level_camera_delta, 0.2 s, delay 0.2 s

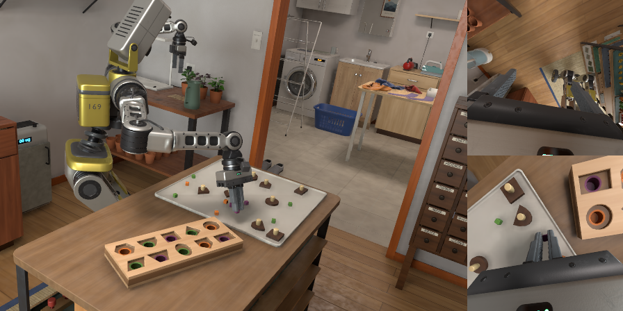R 95 627 1162, 23 93 -29, -78 0 -63, 12. L -238 401 2145, 0 100 0, 37 0 -93, 110. Base. Camera 690, 5 36 93, 99 -13 0

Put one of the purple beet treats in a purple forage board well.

R485469434500502500488 L500500500 B500500500
